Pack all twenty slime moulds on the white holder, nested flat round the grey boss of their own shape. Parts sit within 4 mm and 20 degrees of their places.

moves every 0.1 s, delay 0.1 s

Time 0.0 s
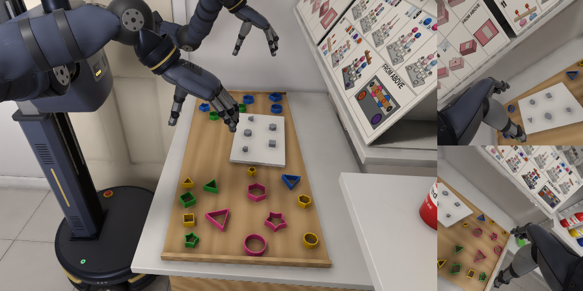C539 R488583372500600500600500501096t515488623i521606624m504606625r487607622l472604602e391546338 L524586472500600500400500498096t515512623i521394624m504394625r487393622l472396602e469592522

hold
R500497500 L500497500
R500490500e500491500 L500490500e500491500
R500482500e500482500 L499482500e500482500
R499477500e500477500 L499477500e500478500
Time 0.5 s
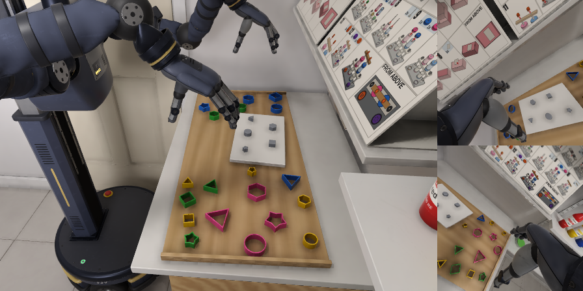C539 R488580371500600500600500501096t515488623i521606624m504606625r487607622l472604602e391544338 L524582472500600500400500498096t515512623i521394624m504394625r487393622l472396602e469590522

R499475501e500477501 L499476501e500477499
R500477500e500478501 L500477500e500478499
R500483500e500481500 L500482500e500481500
R500490500e500487498 L500490500e499488502
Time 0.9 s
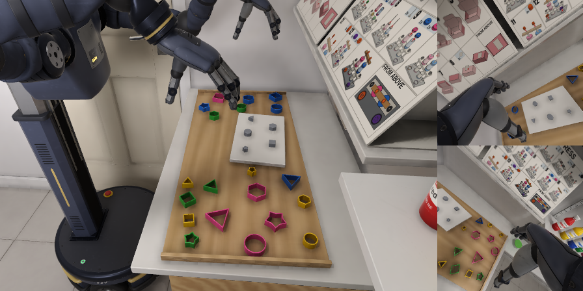C539 R488568372500600500600500501096t515488623i521606624m504606625r487607622l472604602e391532338 L523571472500600500400500498096t515512623i521394624m504394625r487393622l472396602e469578522

hold
hold
hold
hold
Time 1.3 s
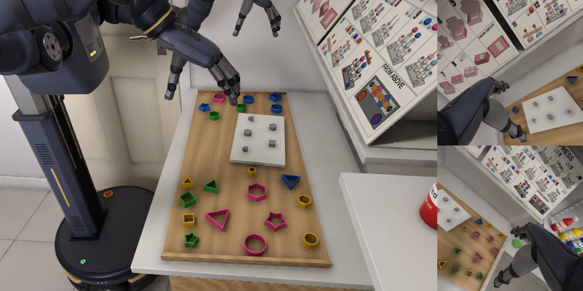C539 R488568372500600500600500501096t515488623i521606624m504606625r487607622l472604602e391531338 L523571472500600500400500498096t515512623i521394624m504394625r487393622l472396602e469577522

hold
hold
Ri501500500r500489501l500498501
Ri502500500m501500500r500458494l502476507
Ri502500500m502500500r502437467l506446496
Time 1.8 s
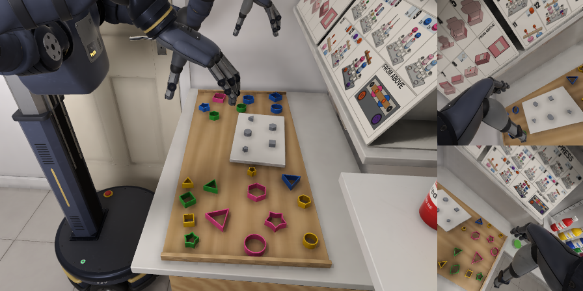C539 R488568372500600500600500501096t515488623i522605624m504606625r487599622l472602603e391531338 L523571472500600500400500498096t515512623i521394624m504394625r487393622l472396602e469577522

Rr503450448l507439468
Rl505462455
Rl501489465
Rl500500486
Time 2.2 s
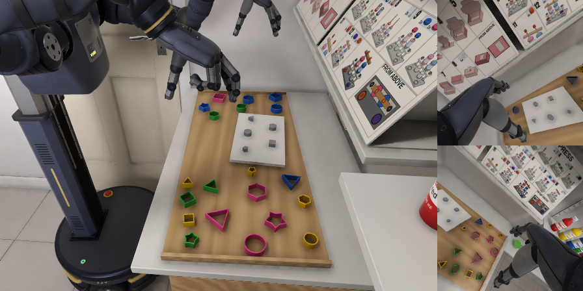C539 R488568372500600500600500501096t515488623i523606624m506606625r490540572l479537570e391531338 L523571472500600500400500498096t515512623i521394624m504394625r487393622l472396602e469577522

Rt500501500i500498501m500499500r500501495l500501494
R500506500t500509501i500488501m500491500
R499515501t500511501i500486501m500488500
R499523500t500515501i501489500m500488500r500500499
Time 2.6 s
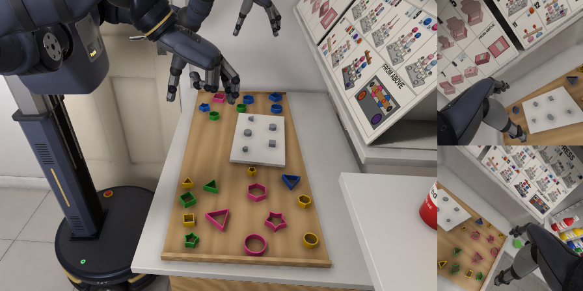C539 R488571372500600500600500501085t515496624i523594626m506598625r490541566l478539560e391532337 L523571472500600500400500498096t515512623i521394624m504394625r487393622l472396602e469577522

R499529500500499500500t500513500i501490499m500488500
R499535500t500513500i500489500m500488500
R499541500500499500500t500507500i500495500m501488500
R499545500t500505500i500495500m501495500
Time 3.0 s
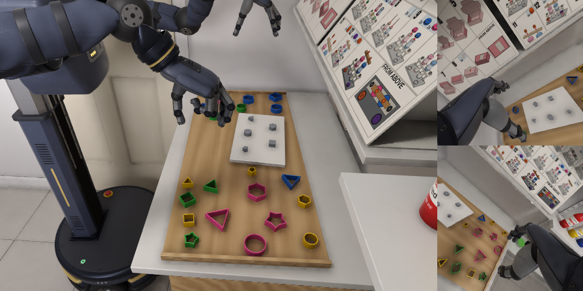C539 R487584372500600500600500502059t515510624i524583625m506585625r490540566l478539560e391539335 L523571472500600500400500498096t515512623i521394624m504394625r487393622l472396602e469577522

R498548500500499500500t500501500i500499500m501500500
R498549500500498500500t500511499i499493500m500496499r500500498l500501498
R497549500t500502500i500498500m500498500r499500500l501500500
R497549500499499500500t500509499i500494499m499494499r500500499l501500499
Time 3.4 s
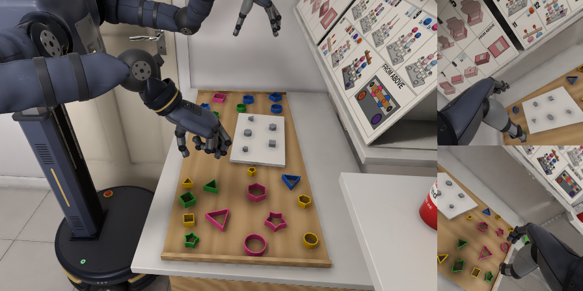C539 R487608371500600500600500505046t515518624i523578625m507579625r490540565l479539559e392549332 L523571472500600500400500498096t515512623i521394624m504394625r487393622l472396602e469577522

R497549500499498500500t500497500i500502500m500500501r500500501l500500501
R496549500i500502500m500501500
R495549499500499499500
R494546500500499499500m500501500
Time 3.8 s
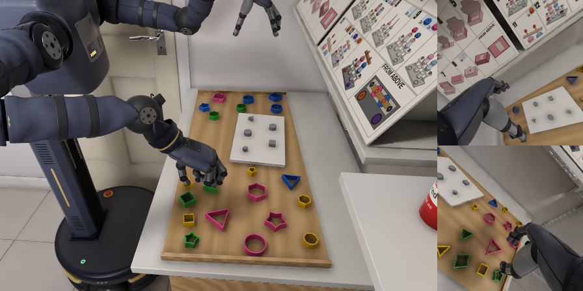C539 R485630371500600500600500507048t515515624i523579625m506579625r490540566l478539560e394557331 L523571472500600500400500498096t515512623i521394624m504394625r487393622l472396602e469577522

R492541500500499500500
R488531499500499500500
R485521499
R487516499
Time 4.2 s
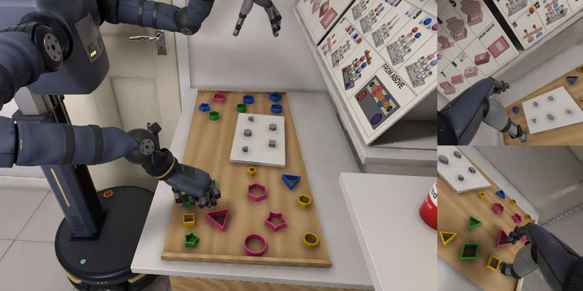C539 R480645371500600500600500508049t515515624i523579625m507580625r490540566l478539560e394560331 L524571472500600500400500498096t515512623i521394624m504394625r487393622l472396602e469577522

R492514500
R496511500
R498505499
hold
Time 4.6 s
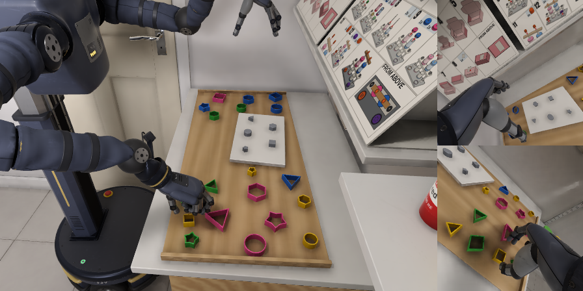C539 R478650371500600500600500508049t515515624i523579625m507580625r490540566l478539560e394561331 L524571472500600500400500498096t515512623i521394624m504394625r487393622l472396602e469577522

hold
R500499501
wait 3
R500499501
hold
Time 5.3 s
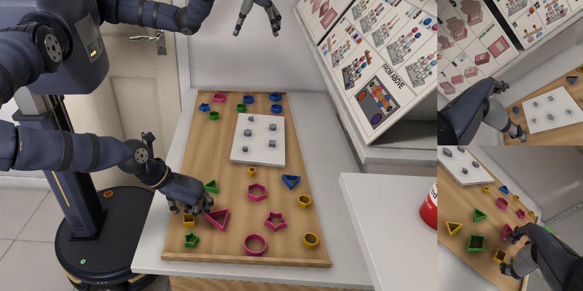C539 R478649371500600500600500508049t515515624i523579625m507580625r490540566l478539560e394561331 L523571472500600500400500498096t515512623i521394624m504394625r487393622l472396602e469577522

hold
hold
Le500501498
R500500500 Le499505493
hold
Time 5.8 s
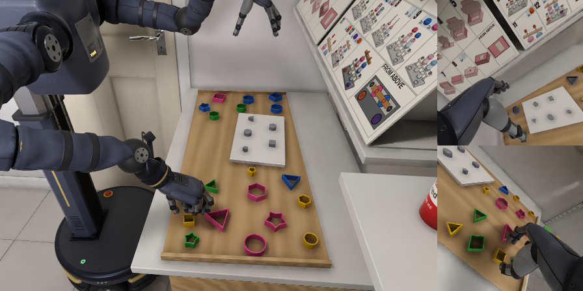C539 R478649371500600500600500508049t515515624i523579625m507580625r490540566l478539560e394561331 L523571472500600500400500498096t515512623i521394624m504394625r487393622l472396602e469578521

hold
hold
hold
R500500500 Lr500503501
Li501500500m501500500r500525500l501510505
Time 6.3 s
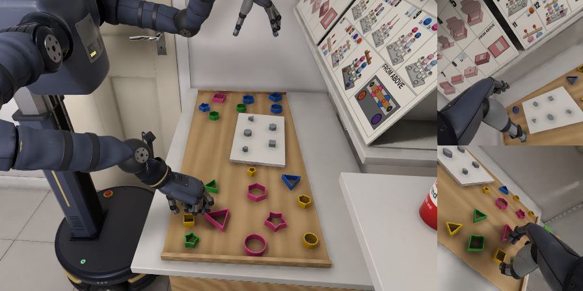C539 R478649371500600500600500508049t515515624i523579625m507580625r490540566l478539560e394561331 L523571472500600500400500498096t515512623i521394624m504394625r487393622l472396602e469578521

Li502500500m502500500r501555484l504540505
Li502500500r502558458l507562483
Lr502537446l506551456
Lr501512463l503523457
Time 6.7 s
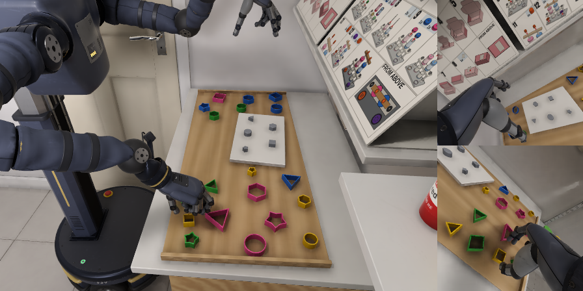C539 R478649371500600500600500508049t515515624i523579625m507580625r490540566l478539560e394561331 L523571472500600500400500498096t515512623i523395624m506394625r489455592l477451597e469578521

Lr501501485l500502474
Ll500500494
Rt500505500i500495500m500495500 Lr500500498l501500498
R499500500 Lr500500499l501500498
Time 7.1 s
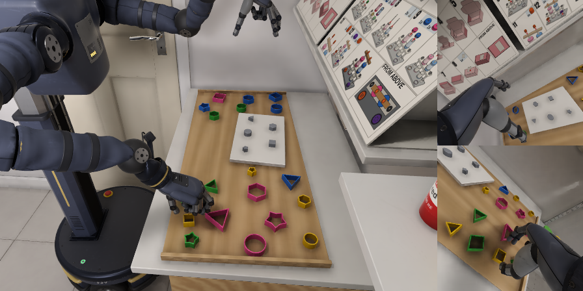C539 R478649371500600500600500508049t515515624i523579625m507579625r490540566l478539560e394561331 L523571472500600500400500498096t515512623i523394624m506394625r490460567l478462562e469578521

R499501500i500495500m500495500 Ll501500498
Rt500504500i500496500m500496500 Ll500500499
R499501501i500499500m500498500 Ll500499499
R499506501t501516497i499493499m500492498r500500498l501500498
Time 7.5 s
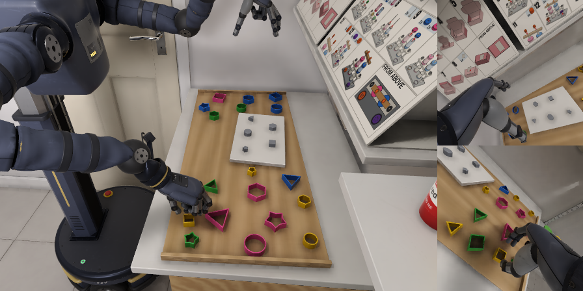C539 R477650371500600500600500508036t515521624i523573625m506573625r490540566l478539560e394561331 L523571472500600500400500498096t515512623i523394624m506394625r490460566l479461560e469578521

R500511500t500504500i500498500m500497500r500500499l501500500
R500513499t501513497i500492499m500492498r500500498l500500498
R500513500t499493502i501502501m500503501r500500501l500500501
R500511500
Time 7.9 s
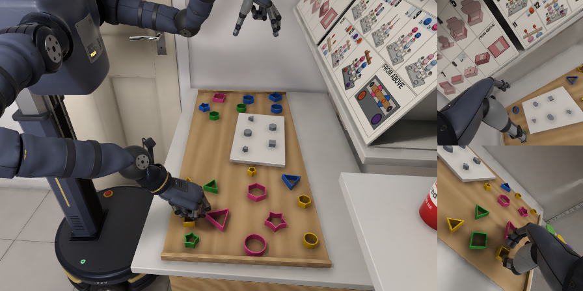C539 R477655371500600500600500508020t516531623i523567625m506566624r490540565l479539558e395566331 L523571472500600500400500498096t515512623i523394624m506394625r490460566l479461559e469578521

R500507500
R499507500t500492501i500502500
hold
hold
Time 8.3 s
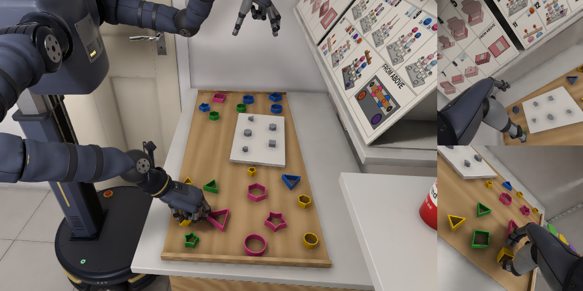C539 R477657371500600500600500508034t515522625i524571626m506571625r490540566l479539560e395567331 L523571472500600500400500498096t515512623i523394624m506394625r490460566l479461559e469578521

Rt500501500
hold
hold
hold
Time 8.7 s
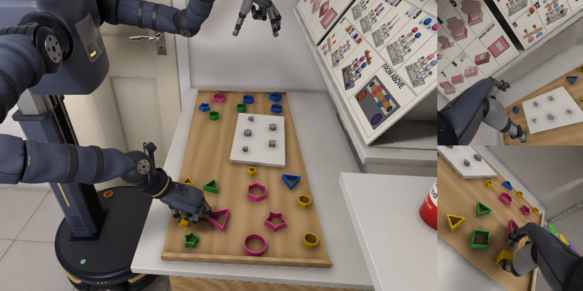C539 R477657371500600500600500508034t515522625i524571625m506571625r490540566l479539560e395568331 L523571472500600500400500498096t515512623i523394624m506394625r490460566l479461559e469578521

R499500499
R499499500
hold
hold
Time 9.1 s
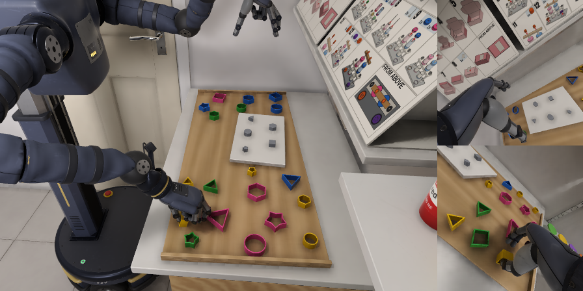C539 R477657371500600500600500508034t515522625i524571625m506571625r490540566l479539560e395567331 L523571472500600500400500498096t515512623i523394624m506394625r490460566l479461559e469578521

R500500500t500501500i500499500m500499500 L500502500t500499500i500502501m500501500
Rt500505500i500495500m500495500 L500509501t500491501i500512501m500509500
R500501500t500505500 L499518502t500488501i500514501m500512500e499508513
R500501500t500505500i500494500m500495500 L498527502t500486501i501511500m500512500e498511521
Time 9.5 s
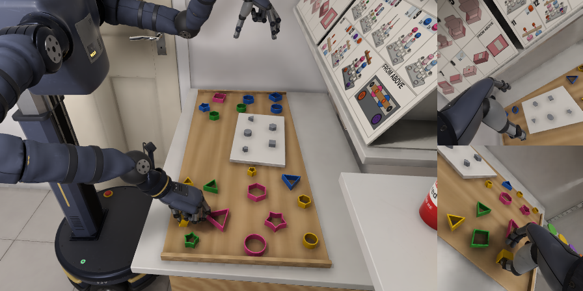C539 R477657371500600500600500508028t515525625i524569626m506568625r490540566l479539560e395567331 L523573472500600500400500498091t515507624i523403626m506399625r490460566l479461559e468580521

R500499500t500505500i500494500m500495500 L497533503t500489500i501509499m500512500e497512524
R500490500t500505500i500494500m500495500 L496539503t500491500i500504500m500506500e496511529
R500481501t500504500i500494500m500495500 L496544504i500505500m500505500e495509532
R503474505t500505500i500494500m500495500 L495547505t500496500i500502500m500501500e494508532
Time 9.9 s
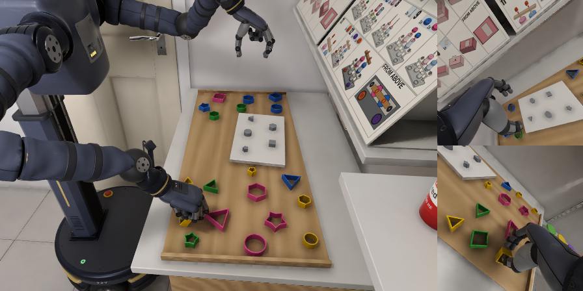C539 R477653371500600500600500508014t515531625i524561626m506561625r490540566l479539560e394564331 L522592474500600500400500498065t515492624i524413625m506412625r490460566l479461559e467585535

R508472510t500505500i500494500m500495500 L493549506t500493500i500504500m500503500r500500498l500500499e492512527
R517479521500501500500t499505500i500494500m500495500 L493550507499499500500t500499500i500501500m500501500r500500499l500501500e489521520
R526490532500502500500t499505500i500494500m500495500 L492550506t500502500m501502500r500500501e487526515
R532497537500503500500t500505500m500495500 L491550507i500499500r500500501l500500501
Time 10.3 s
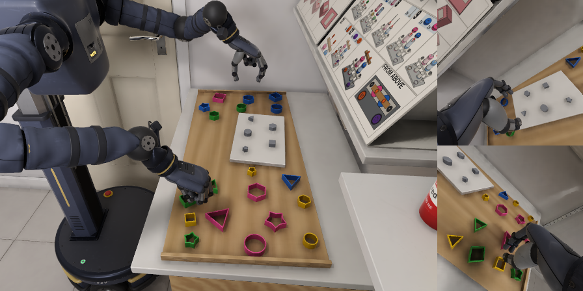C539 R483645378500600500600500507003t515536625i524554626m506556625r490540566l479539560e395566331 L519611476500600500400500497059t515488624i524416625m506414625r490460565l479461559e464590544

R534499539500504500500t500505500m500495500 L490549509t500502500m500501500
R534499541500504500500t500503499i499497499m500498499 L487548512
R533500542499503500500t501507497i499496498m500497498r500500499l500500499 L483545515
R533500542499504500500t501511496i498494497m499495497r500500497l501500497 L477537520500499500500
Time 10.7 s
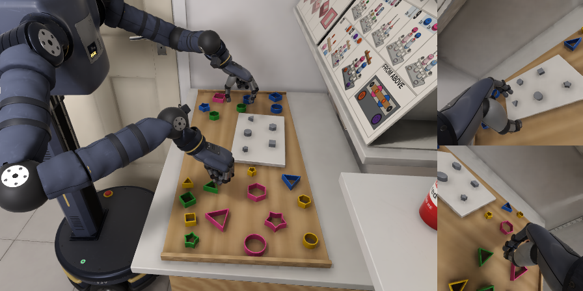C539 R500644397499600500600501501000t515541624i524550625m507551625r490540566l479539559e413603345 L513635481500600500400500498061t515491624i524416625m506415625r490460566l478461560e454605553

R533499541500504499500t501512496 L471529524
R495499497500499500500m499495498r500500497l501501497 L501499502500500500500
Rr500500497l501500498
Rr500500497l500500498
